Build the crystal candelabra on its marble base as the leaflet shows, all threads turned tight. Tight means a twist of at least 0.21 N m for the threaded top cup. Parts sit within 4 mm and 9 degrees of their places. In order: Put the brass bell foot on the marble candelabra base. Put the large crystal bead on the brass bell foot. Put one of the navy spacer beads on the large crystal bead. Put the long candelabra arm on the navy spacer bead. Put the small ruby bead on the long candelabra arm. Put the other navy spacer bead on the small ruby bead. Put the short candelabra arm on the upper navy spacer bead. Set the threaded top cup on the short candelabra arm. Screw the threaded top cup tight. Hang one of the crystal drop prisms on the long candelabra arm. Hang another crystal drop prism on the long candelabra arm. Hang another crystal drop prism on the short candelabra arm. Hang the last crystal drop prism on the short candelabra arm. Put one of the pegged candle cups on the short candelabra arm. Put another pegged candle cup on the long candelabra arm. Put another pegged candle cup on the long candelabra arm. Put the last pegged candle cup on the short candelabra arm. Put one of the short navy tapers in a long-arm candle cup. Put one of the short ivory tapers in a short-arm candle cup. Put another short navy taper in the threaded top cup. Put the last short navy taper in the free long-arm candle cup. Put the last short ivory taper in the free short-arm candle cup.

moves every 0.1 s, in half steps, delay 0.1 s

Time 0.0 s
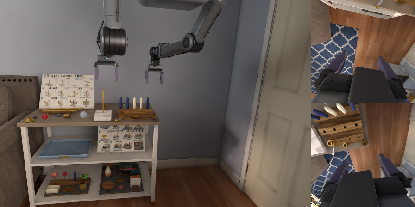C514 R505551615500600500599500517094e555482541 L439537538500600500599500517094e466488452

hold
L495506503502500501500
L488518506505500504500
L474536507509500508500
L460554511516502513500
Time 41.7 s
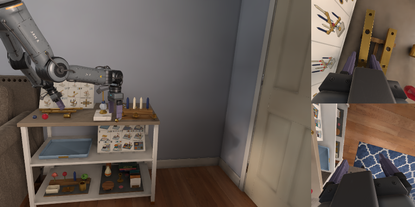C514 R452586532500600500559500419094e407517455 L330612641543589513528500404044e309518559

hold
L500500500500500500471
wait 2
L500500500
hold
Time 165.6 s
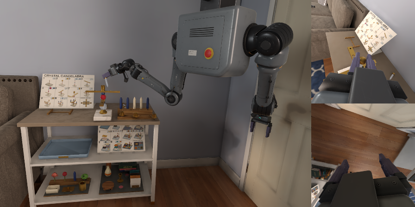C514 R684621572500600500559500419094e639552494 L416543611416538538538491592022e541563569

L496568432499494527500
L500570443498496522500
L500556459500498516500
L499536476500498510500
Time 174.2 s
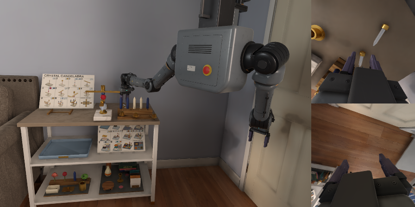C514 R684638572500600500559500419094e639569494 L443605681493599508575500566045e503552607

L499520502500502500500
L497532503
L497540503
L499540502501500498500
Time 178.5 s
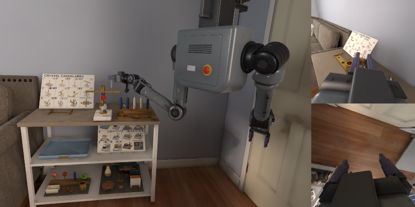C514 R684638572500600500559500419094e639569494 L426543622419501558558501581022e543582553

L497502495503500503500
hold
L500500500
hold
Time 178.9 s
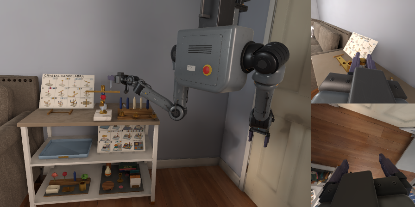C514 R684638572500600500559500419094e639569494 L426543621419500558558500581022e544582552

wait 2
L500504500
L500510500
L500516500
L499522502
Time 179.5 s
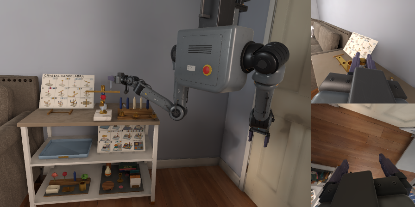C514 R684638572500600500559500419094e639569494 L426544621419500558558500581022e544582552

L499524502500500497500
L500526500
L500532500
L500538500
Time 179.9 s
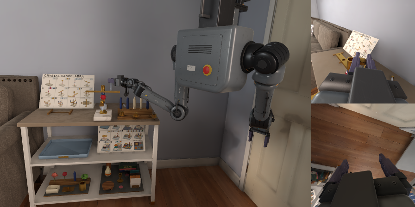C514 R684638572500600500559500419094e639569494 L426550621419501558558500581022e546582551

L501544498
L501548498
L500544500
L500532500
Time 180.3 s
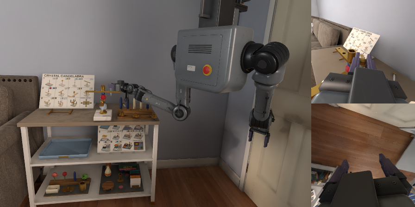C514 R684638572500600500559500419094e639569494 L426560621419501558558500581022e549581550

L500520500
L499512502
hold
L500500500
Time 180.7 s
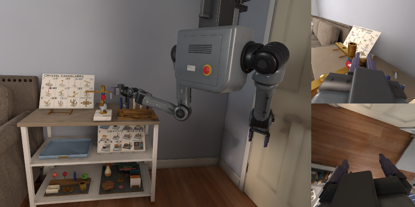C514 R684638572500600500559500419094e639569494 L426564621419501558558500581022e550581550

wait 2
L498500499500500500516
hold
L500500500
hold
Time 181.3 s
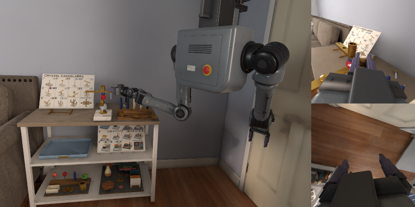C514 R684638572500600500559500419094e639569494 L426564621419501558558500581022e550581550

hold
hold
L503500497e508500506
L508500494e513500503
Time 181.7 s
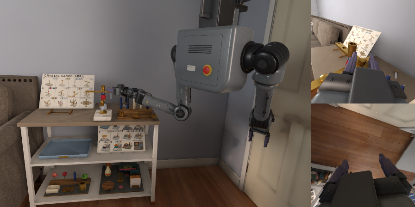C514 R684638572500600500559500419094e639569494 L426564621419501558558500581038e551581550

L518498491e519498492
L529492487
L535484495501502493500
L537474515501504486500
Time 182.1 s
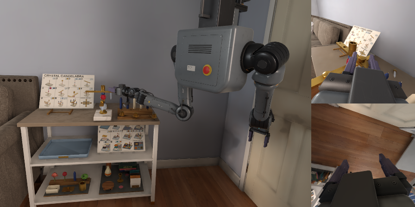C514 R684638572500600500559500419094e639569494 L430563619419501558558499581038e555581548

L535472546501504480500
L531478576500506474500
L531492598500510469500
L537510607499512466500
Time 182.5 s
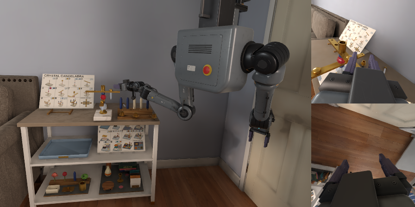C514 R684638571500600500559500419094e639569494 L437558628422513561560490579038e555581554

L543524609498514467500
L550528610497514469500
L557530608496516471500
L562530607494516472500e503488559
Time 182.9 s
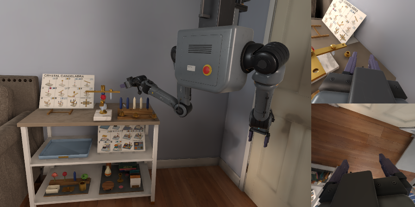C514 R684638572500600500559500419094e639569494 L448563655436534569564474573038e553579573

L566530603493516474500
L570528601493518477500
L573528598493518477500
L575528595491518477500
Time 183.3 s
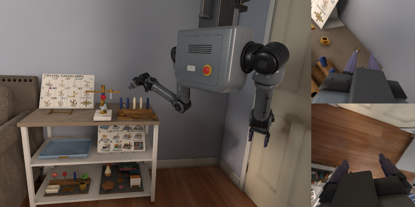C514 R684638572500600500559500419094e639569494 L463570678453548574567465566038e553576584

L579530593489520478500
L582530590488522480500
L586530585487522481500
L589530580485522483500
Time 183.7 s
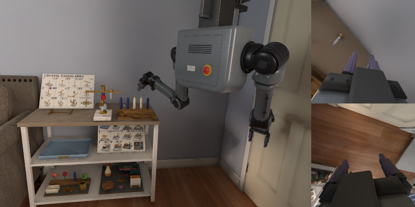C514 R684638572500600500559500419094e639569494 L478576696470559575570460559038e551574591

L592534577483524483500
L594536574480526484500
L597538568476526485500
L599542560473528489500
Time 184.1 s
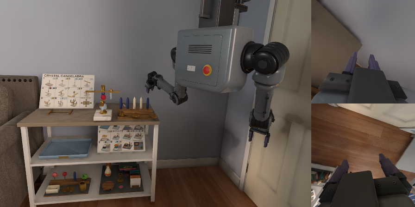C514 R684638572500600500559500419094e639569494 L501584716495573568575458551038e549566605

L596548547468530489500
L589554534461530491500
L570552518457528496500
L550550505457524499500
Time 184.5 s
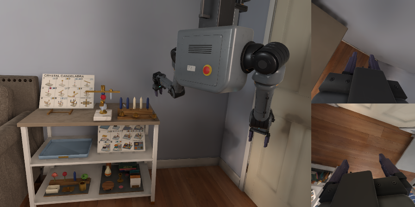C514 R684638572500600500559500419094e639569494 L522596725513588545583466544038e544555617

L531540494466518501500
L516528490477512499500
L505516491486506499500
L501506496
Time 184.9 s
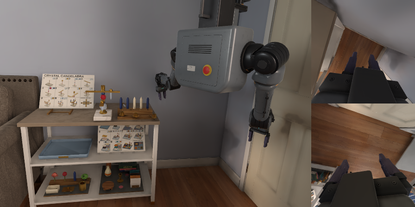C514 R684638572500600500559500419094e639569494 L528603724517596523588475540038e540548624

hold
L500500500500500500500
hold
hold
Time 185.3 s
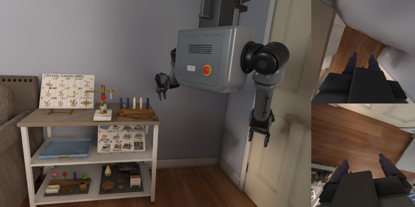C514 R684638572500600500559500419094e639569494 L528604724517597520588476540038e539546625

B498501500
B492504500
B483508500
B474513500
B466517500
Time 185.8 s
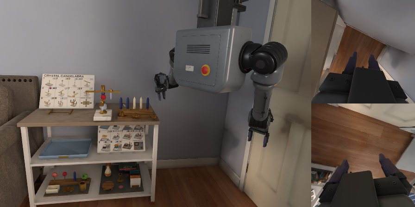C514 R679638571500600500559500419094e631569493 L523604723517596520588476540038e532546623

B458521500
B452523500
B447526500
B444528500
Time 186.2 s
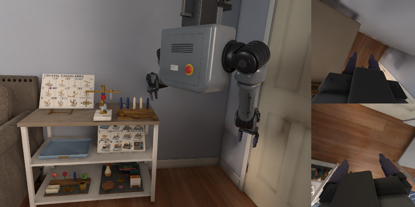C514 R657638567500600500559500419094e609569489 L501603719517596520588476540038e509546619

B441529500
B440529500
B441529500
B443528500
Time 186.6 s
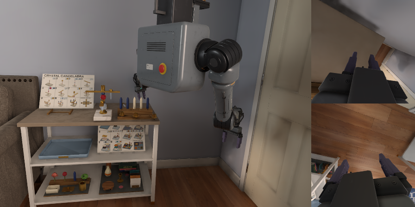C514 R628638562499600500559500419094e580569484 L472604714517596520588476540038e480546614

B445527500
B449525499
B455522499
B462519500
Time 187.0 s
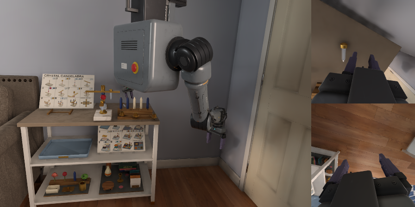C514 R602638557499600500559500419094e555569479 L446604709517597520588476540038e455546610

B469515500
B477511500
B486507500
hold
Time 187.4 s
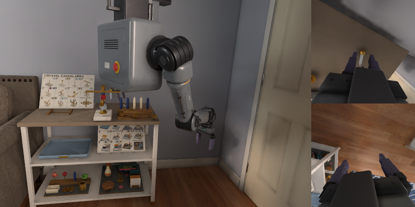C514 R588638555499600500559500419094e543569477 L432604707517596520588476540038e443546608

hold
hold
hold
hold
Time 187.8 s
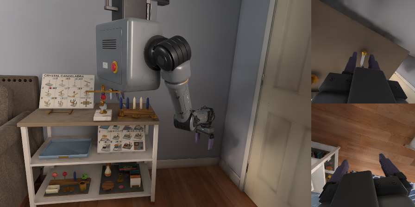C514 R589638555500600500559500419094e543569477 L433604707517596520588476540038e444546608

hold
hold
hold
L503508503500500500493
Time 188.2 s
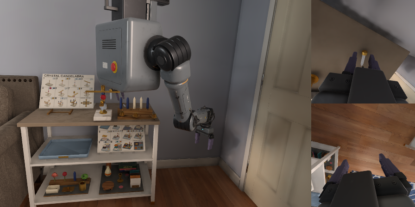C514 R588638555500600500559500419094e543569477 L432604707517596520588476540038e444546608

L506518505
L511530509
L513540513500502500500
L510540510
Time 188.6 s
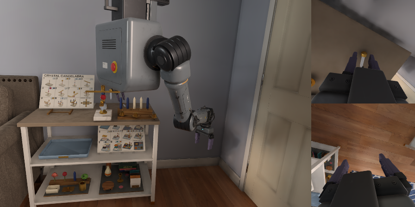C514 R588638555500600500559500419094e543569477 L433607708517596520588476540031e443544609

L506530508
L505522504
L502512501
hold
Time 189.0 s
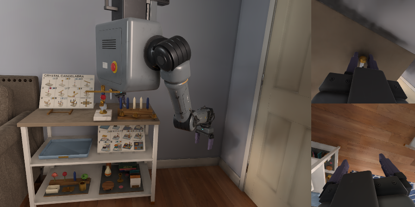C514 R588638555500600500559500419094e543569477 L435615710517596520589476540031e441538613

hold
hold
hold
L500500500500500500481
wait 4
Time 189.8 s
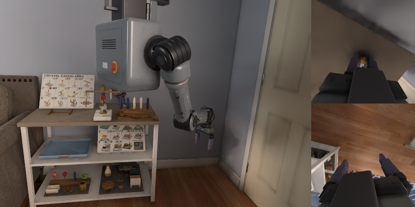C514 R588638555500600500559500419094e543569477 L435615710517596520589476539024e441538613

hold
L502498501
L502490501
L504476508505502504500
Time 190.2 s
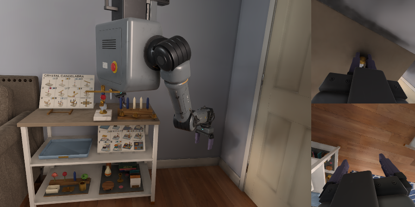C514 R588638555500600500559500419094e543569477 L435614710517596520589476539022e441538613

L511462514512508507500
L524446522523514513500
L538430529532520521500
L556420530538524523500
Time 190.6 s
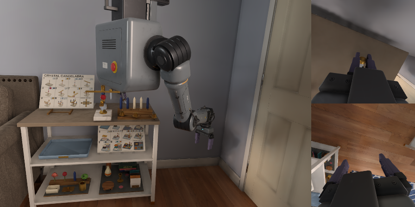C514 R588638555500600500559500419094e543569477 L440602715510593534594480527022e447548606

L570414528542526524500
L580414519544528523500
L587416507543528520500
L592420495543526517500
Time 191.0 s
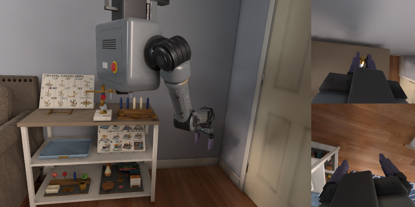C514 R588638555500600500559500419094e543569477 L457583719505579561600493502022e453559597

L594422486540526514500
L594424476537524512500
L592426466536522509500
L589428457536520506500
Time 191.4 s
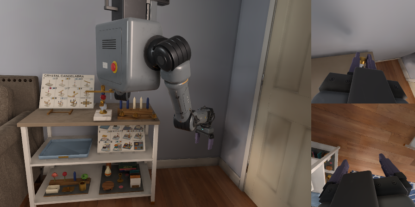C514 R588638555500600500559500419094e543569477 L478566713511559580599504484022e453567587

L584428447536520503500
L579428441537518502500
L574428434536516501500
L565428427534514499500
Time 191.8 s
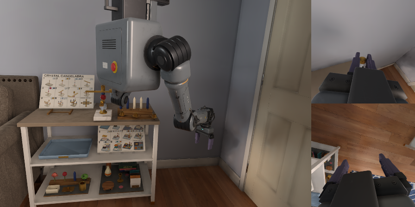C514 R588638555500600500559500419094e543569477 L496550700521536591595512473022e449572578

L556428419534512497500
L545428413533508494500
L536428408535506492500
L525432412532506492500
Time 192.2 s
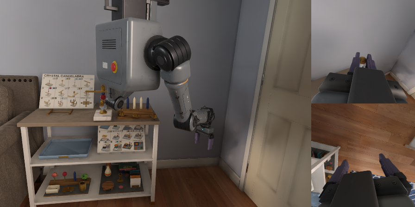C514 R588638555500600500559500419094e543569477 L505536683528514595594516470022e444575572

L513440420528504491500
L504452438522500492500
L500468459515500494500
L501482477508500496500
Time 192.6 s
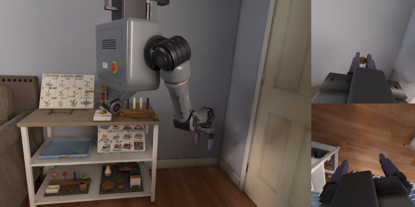C514 R588638554500600500559500419094e543569477 L508524666530493595594516471022e441578562

L501492493503500500500
hold
hold
L500502500
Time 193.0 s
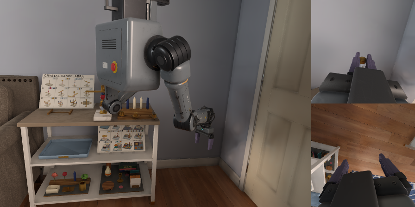C514 R588638555500600500559500419094e543569477 L508522665530492595594516471022e441579562

B498501500
B493503500
B486507500
B478512500
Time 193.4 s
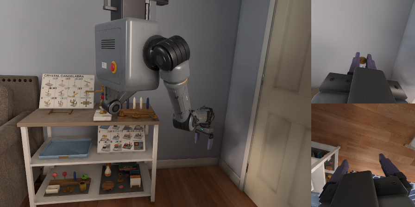C514 R586638554500600500559500419094e540569477 L505523665530492595594516471022e438579561

B470516500
B463518500
B457521500
B452524500
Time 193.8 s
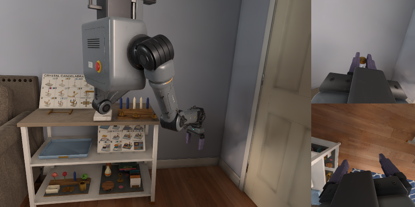C514 R571638552500600500559500419094e528569475 L490523663530492595594516471022e426579559

B447527500
B444529500
B441530500
B439530500
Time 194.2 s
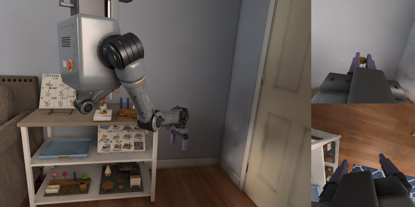C514 R544638548499600500559500419094e502569471 L464523658530492595594516471022e401579555

B439531500
B439531500
B440530500
B442529501
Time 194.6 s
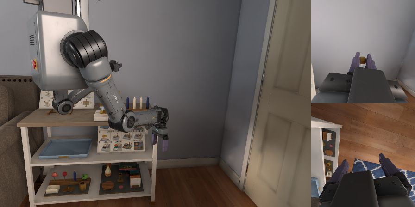C514 R510638542500600500559500419094e465569465 L430523653530492595594516471022e363579549

B445528501
B449526500
B454523500
B460520500
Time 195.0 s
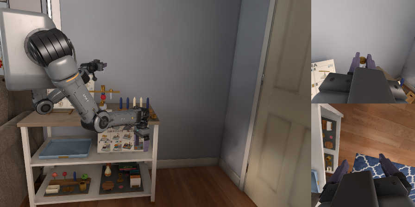C514 R484638538499600500559500419094e440569461 L404523649530492595594516471022e338579545

B467517500
B473513500
B480510500
B488506500
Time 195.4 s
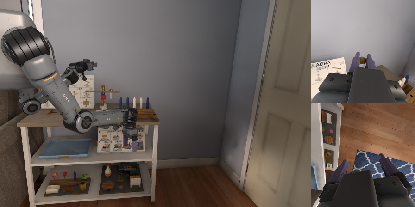C514 R471638536500600500559500419094e428569459 L391523646530492595594516471022e326579543

hold
hold
hold
hold
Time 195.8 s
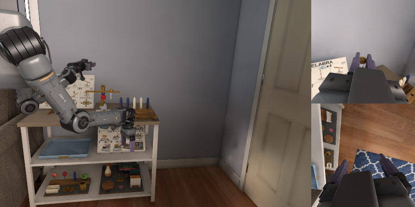C514 R470638535500600500559500419094e425569458 L390523646530492595594516471022e323579542

hold
hold
hold
hold
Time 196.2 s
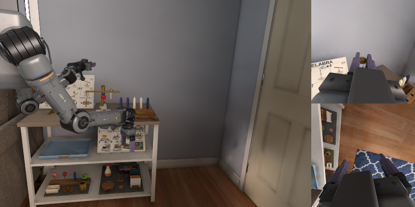C514 R470638535500600500559500419094e425569458 L390523646530492595594516471022e323579542

L503508490498500499500
L509516476497502497500
L515530456494502495500
L521542440494502492500
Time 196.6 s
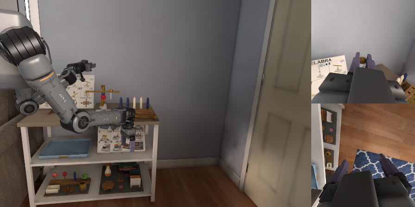C514 R470638536500600500559500419094e425569458 L391525642531493595594514470022e323579540

L529552423492504491500
L533558416490504490500
L528552422490504490500
L525544435491504492500
